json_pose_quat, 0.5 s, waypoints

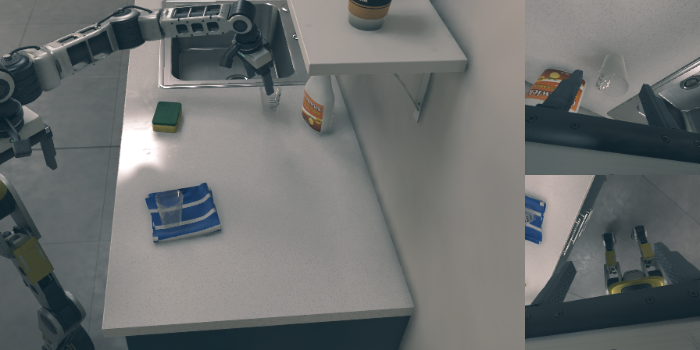R 339 41 1182, 0 0 -100, 0 -100 0, 110. L 324 730 1027, 10 26 -96, -95 31 -1, 80. Camera 1107 -289 1915, -43 58 -69, 78 63 4
{"right": {"position": [0.339, 0.041, 1.182], "rotation": [0.001, -1.000, 0.000, 0.000], "gripper": 0.110}, "left": {"position": [0.324, 0.730, 1.027], "rotation": [0.116, -0.582, 0.801, 0.078], "gripper": 0.080}}

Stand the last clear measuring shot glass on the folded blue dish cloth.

{"left": {"position": [0.321, 0.756, 1.025], "rotation": [0.133, -0.527, 0.835, 0.085]}}
